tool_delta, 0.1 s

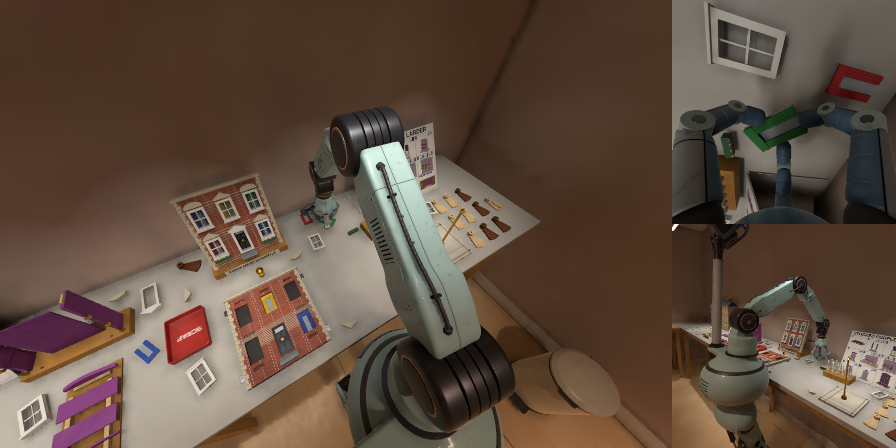R -44 698 585, 0 100 1, -17 -1 98, 41, tips 0 -31 133, 23 13 132, -24 14 132. Base. Camera 745, 0 78 63, 100 0 0

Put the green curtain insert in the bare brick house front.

R522460500501500458485t500503499i497499499m504498499 B500500500
